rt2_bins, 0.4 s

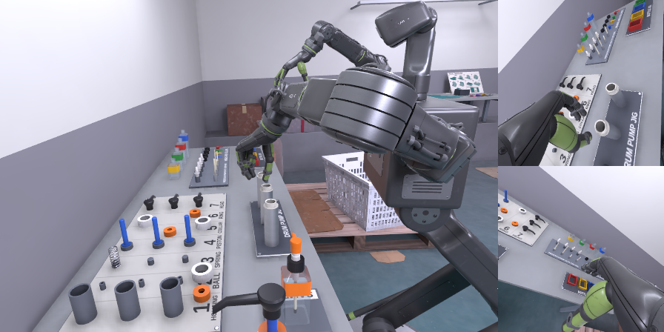R 328 -345 334, 0 0 -100, 100 0 0, 96, tips 15 -12 123, 21 106 124, 4 106 125, -13 107 122, -28 104 102. L 412 106 148, -1 1 -100, -87 50 1, 30, tips 15 -24 125, 24 -70 126, 7 -70 125, -10 -41 64, -21 -39 58. Base. Camera 313 822 413, 16 -94 -31, -99 -15 -4

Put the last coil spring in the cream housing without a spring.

0 128 128 128 128 128 128 0 128 128 128 128 128 128 128 128 128 128 128 128 128 128 128 188 169 135 127 128 140 172 128 128 128 128 128 128 128 128 128 128 128 130 128 128 128 128 128 128
